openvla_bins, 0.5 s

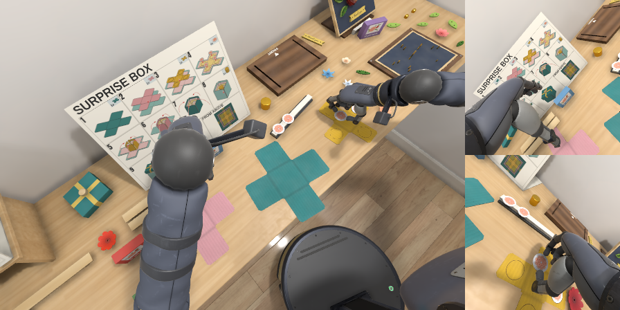R 337 -123 701, 7 40 91, -73 -60 32, 20, tips 17 22 107, 17 69 108, 6 45 63, -10 41 56, -22 42 51. L -68 -8 489, 6 41 91, 36 84 -40, 96, tips 15 12 123, 21 -106 124, 4 -106 125, -13 -107 122, -28 -104 102. Base. Camera 653, -6 -41 -91

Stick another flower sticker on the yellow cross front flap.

191 159 135 128 128 128 12 128 128 128 128 128 128 128 128 128 128 130 127 128 128 128 128 128 128 128 128 128 255 128 128 128 128 128 128 128 128 128 128 128 128 128 128 128 128 128 128
